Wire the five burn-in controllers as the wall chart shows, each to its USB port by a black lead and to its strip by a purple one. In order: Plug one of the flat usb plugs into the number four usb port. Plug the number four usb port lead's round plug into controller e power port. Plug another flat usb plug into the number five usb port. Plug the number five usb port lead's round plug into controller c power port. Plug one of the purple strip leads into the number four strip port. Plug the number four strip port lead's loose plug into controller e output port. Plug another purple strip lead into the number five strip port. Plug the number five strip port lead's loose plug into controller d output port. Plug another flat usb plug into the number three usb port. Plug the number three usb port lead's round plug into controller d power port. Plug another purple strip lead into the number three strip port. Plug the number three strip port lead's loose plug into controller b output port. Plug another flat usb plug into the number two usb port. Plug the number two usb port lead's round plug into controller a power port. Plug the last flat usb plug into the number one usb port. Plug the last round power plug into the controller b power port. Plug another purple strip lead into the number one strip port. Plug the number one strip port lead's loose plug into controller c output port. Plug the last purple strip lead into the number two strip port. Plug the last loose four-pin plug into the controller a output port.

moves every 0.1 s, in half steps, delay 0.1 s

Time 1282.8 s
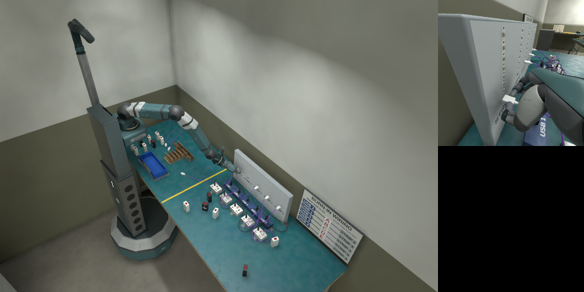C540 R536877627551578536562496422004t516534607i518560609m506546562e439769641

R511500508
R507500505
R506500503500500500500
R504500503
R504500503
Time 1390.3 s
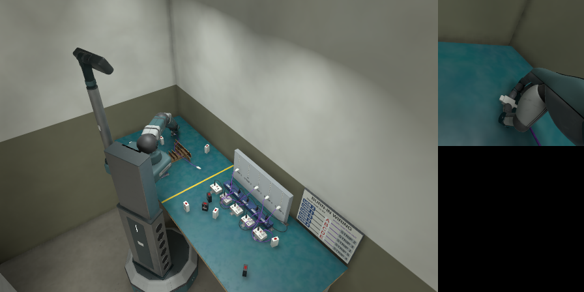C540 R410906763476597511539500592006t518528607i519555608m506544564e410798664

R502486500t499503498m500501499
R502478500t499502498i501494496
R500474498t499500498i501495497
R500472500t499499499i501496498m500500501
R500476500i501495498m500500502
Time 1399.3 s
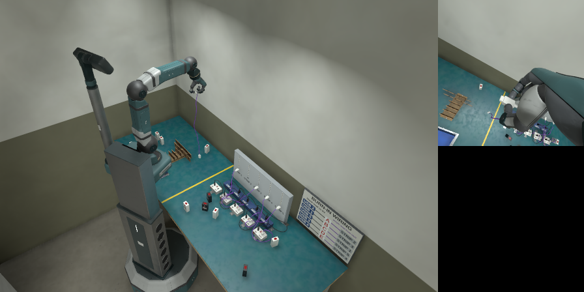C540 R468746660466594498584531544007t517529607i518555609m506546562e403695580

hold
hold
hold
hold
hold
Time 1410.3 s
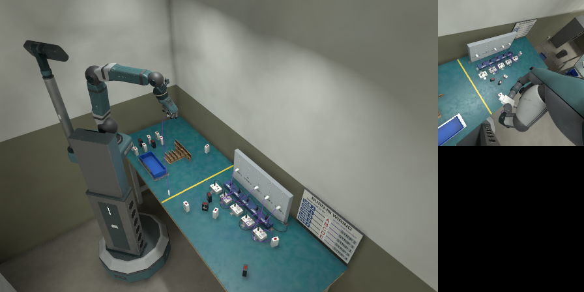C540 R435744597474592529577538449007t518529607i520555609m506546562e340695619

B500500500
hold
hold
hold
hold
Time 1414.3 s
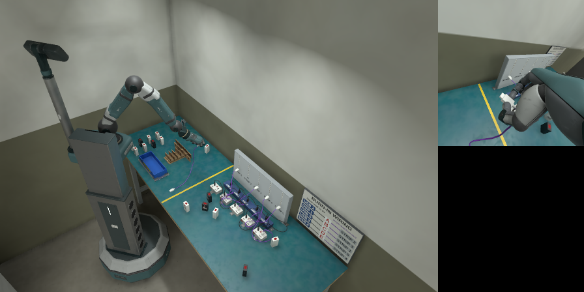C540 R474836643511594532595499470005t520531608i518556610m506546562e393716627

R549574561503492492500
R544574554503494494500
R537572545503494496500
R533572536
R530572529502496500500
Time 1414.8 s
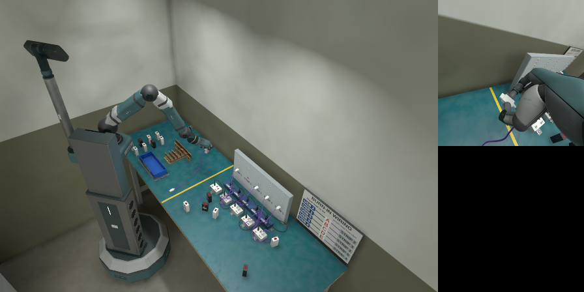C540 R485855656512593535597496476005t520531608i518556610m506546562e408734634

R528572527
R528572525500498500500
R526572525500498502500
R526572527500498502500
R526572527500498500500
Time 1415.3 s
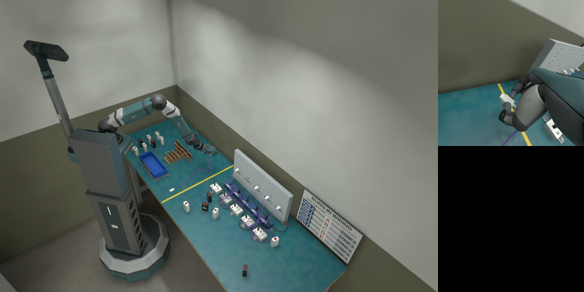C540 R491872662510593535598498478005t520531608i518556610m506546562e415749637

R526572525500498500500
R526572525500498502500
R524570526500498502500t496507494i503486491
R522562524500498500500
R519552519500498500500
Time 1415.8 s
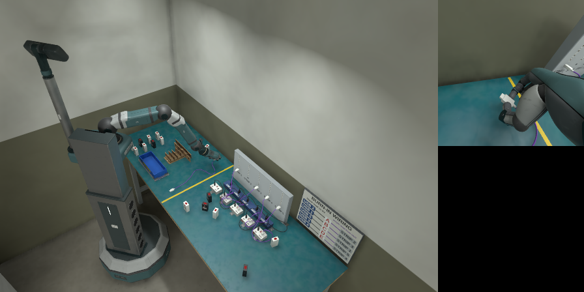C540 R498893670507593536598500481005t519531608i518557610m506546562e420773642

R514538512
R509524508
R503510505t499504495i503487491
Rt499501497i502490494
R500500500t499500497i502491494
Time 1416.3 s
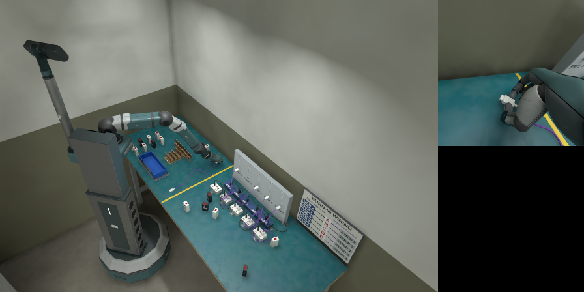C540 R501901673507593536598500482006t517531607i518557610m506546562e420781642

Ri502490494
Rt499501498i502492495
R504498499504504499500t499501498i501493496
R509498497509510497500t499501499m500499501
R513500494515516494500
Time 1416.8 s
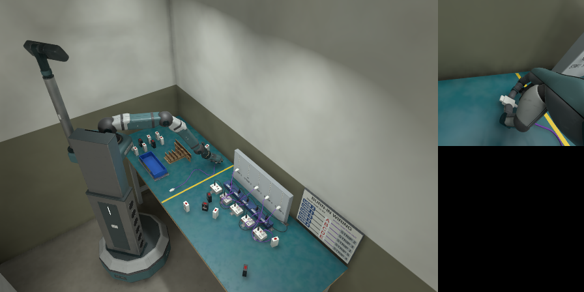C540 R502901673508592538598500480007t516528606i519555609m506546562e420781642

R520500491522522491500t500501499i501494497m500499502
R522502489526524490500m500500502
R522502489526524490500m500500502
R518504491524520492500m500500502
R515508492521518493500
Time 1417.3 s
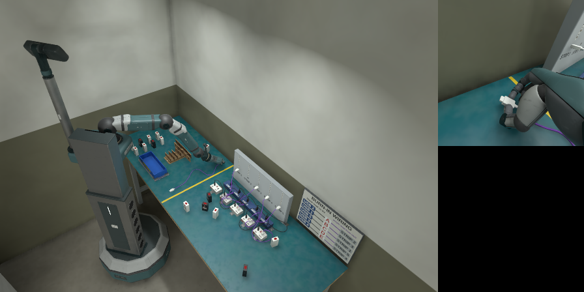C540 R507900671523582552592499461007t516528606i519555609m506544565e420787640

R511516496513512496500
R505524497507506497500t500501499
R505522497505504497500i501495497m500500501
R507518495507506495500
R513514492513510492500
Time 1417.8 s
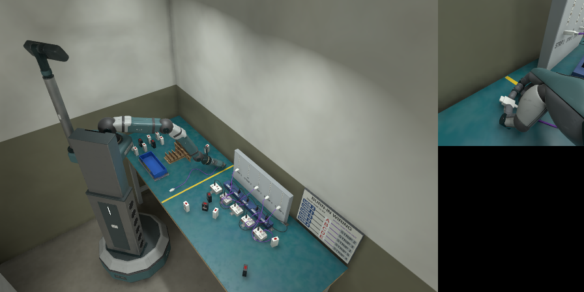C540 R510905670530576558589500454007t516528606i519555609m506544566e419795639

R520508491518514489500
R517506493518512489500t500502499
R513506494513508492500i501494497m500500499
R507504495507504495500t499504498m500500498
R503504496502502498500m500501498
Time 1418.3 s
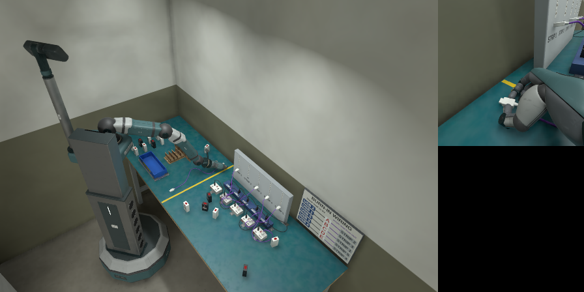C540 R514905669541565564584500447007t518527607i519555608m506544566e418802638

Rt499505497i502493496m500501498
hold
Rt499504498i501494497
Rt499501500i499497499
Rt500498500i499500500m500500501
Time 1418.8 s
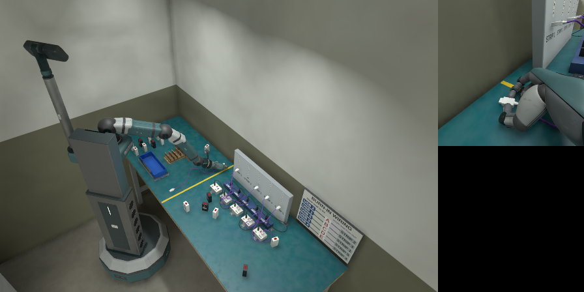C540 R514905669542564564584500446006t518529607i520555609m506545564e418802638

Rt499496500i499502499
Rt499495501i499504499
Rt499496500
hold
R500504502
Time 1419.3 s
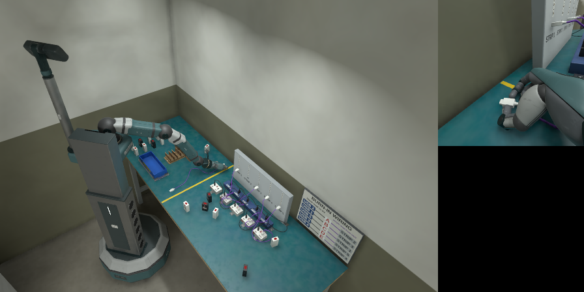C540 R514905669542564564584500446012t518525607i518559608m506545564e418802638

Ri500501501
hold
hold
Rt499498500
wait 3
R500498502t497493500i498515500m500500503
R500492502t496492500i498517499m500498508
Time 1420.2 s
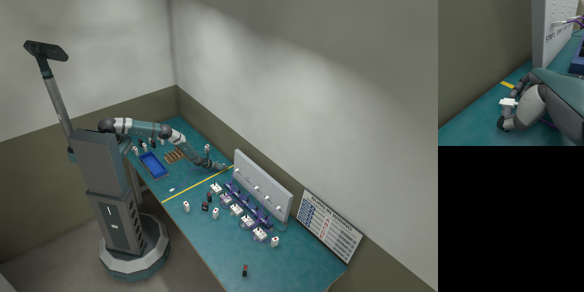C540 R514905669542564564584500446015t518522606i518559608m506545564e418802638

R500488502t497493500m500499507
R500486502t500501500i499502499m500500506
R500490500t502506499i500496500m500500503
R501498496t502508499m500500502
R501506496
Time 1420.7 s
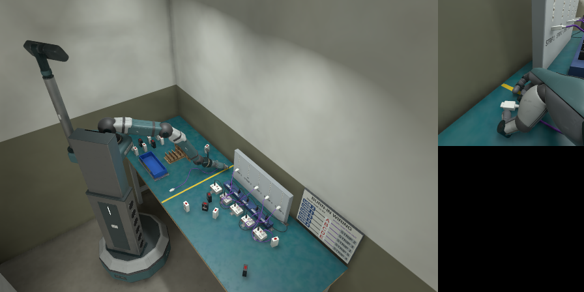C540 R514903669542564564584500446023t516520606i517572607m506544573e418799638

R500510498t501503500m500500501
R500514500
R500514500
hold
Rt500499500
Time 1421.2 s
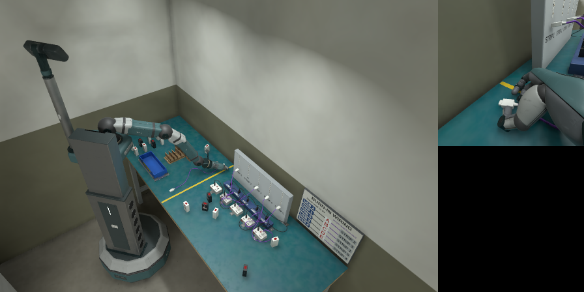C540 R515905668542564564584499446018t517524606i517570607m506543574e418802637

Rt500501499i501497499m500500499
Rt500503499i501495499m500500497
Rt500505499i501494498m500500497
Rt500505499i500495499m500500497
R498504502t500505499i500496499m500500497
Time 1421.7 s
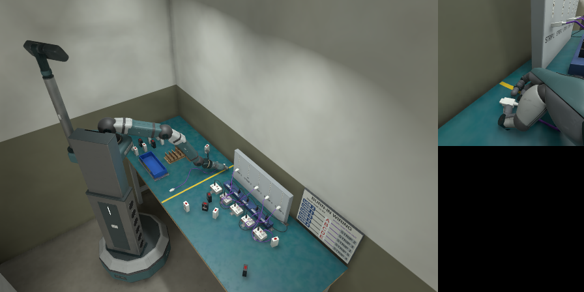C540 R515906668542565564584499446012t517528605i518564606m506544571e418803637

Rm500500497
Rt500503500i500497500m501500497
Rt500503500i500497500m501500497
Rt500504500i500496500
Rt501504499m500500497
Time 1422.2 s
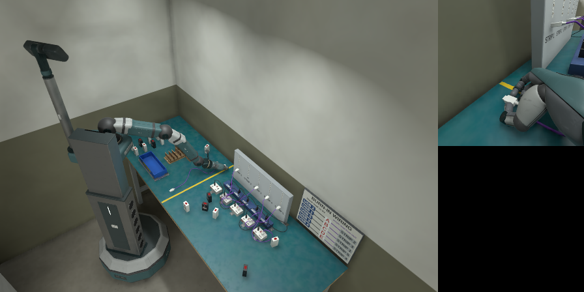C540 R515905668542565564584499446006t517532605i518561606m506544568e418803637

Rt501505499i501496499m500500497
Ri501495499
Rm500500497
hold
Rt501505498i501495498m500501497
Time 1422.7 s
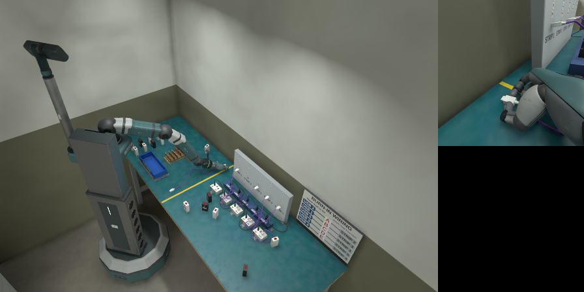C540 R515906668542565564584499446005t518533606i518560607m506545564e418803637

hold
hold
R498500502
R500496502
R500496502
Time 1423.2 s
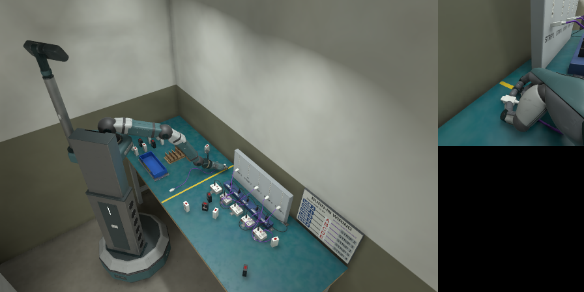C540 R515905668542565564584500446005t518533606i519560608m506546562e418802637

Rt500503499i500496498
Rt500502500i500497499m500499502
Rm500499503
Rm500499503
Rm500499502
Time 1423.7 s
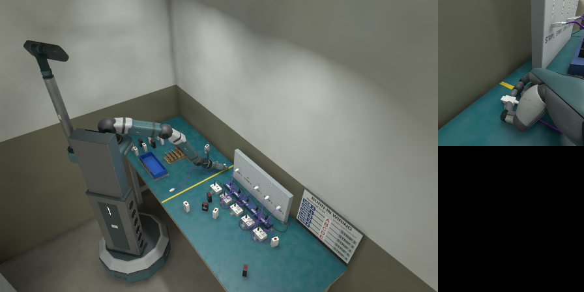C540 R515905668542564564584500446005t518533606i518561608m506545565e418802637

hold
R498500500
hold
hold
hold
R500492500t500506497i501494497m500500502
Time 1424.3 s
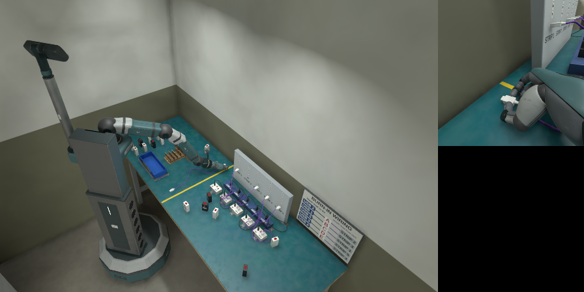C540 R514905668542564564584500446005t518533606i518560608m506544566e418802637

R500484500t501510495i502490495m500500501
R500476500t501513494i502487493m500501499
R500474500t502513494m500501498
R500478500i503487493m500501497
R500482500t502514493
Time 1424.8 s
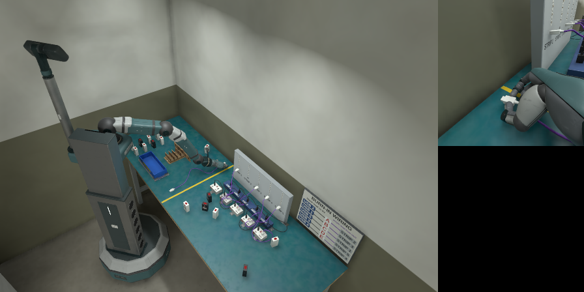C540 R514900668542564564584500446004t517533606i518560608m506545565e419795638

hold
hold
hold
hold
R500498500
hold
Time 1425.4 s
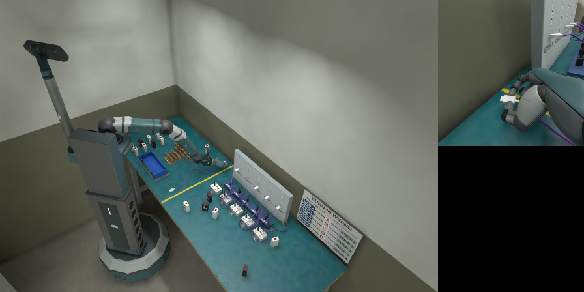C540 R514899668542564564584500446004t517534606i521560609m506545563e420794638

hold
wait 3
R500506500t501510496i499489494m500500499
R500512500t502508497i499491495
R500518500t501506497i499492496
R500522498i501493496
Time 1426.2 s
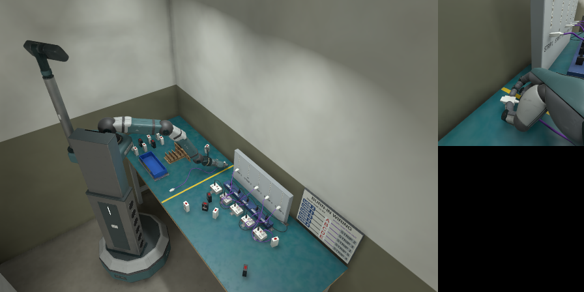C540 R514900668542564564584500446004t517534606i518560609m506545563e419796638

R498526498t501505498i501494497
R500522498t501505498i501495497
R500516500t501504498m500500501
R500510500
Rt501504499i501496498m500500502
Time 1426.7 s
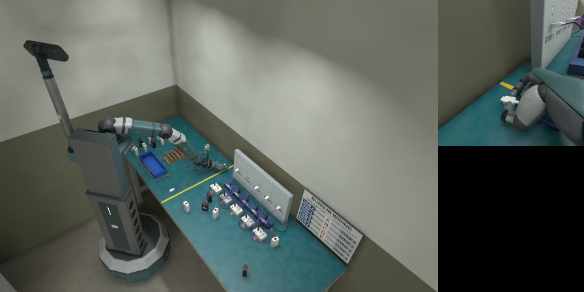C540 R514905668542564564584500446005t517533606i518560608m506545563e418802637

hold
Ri501495498
R500504500t501505498
Ri501494497m500500499
Rt501506498
hold
Rt500504498i500496498m500500502
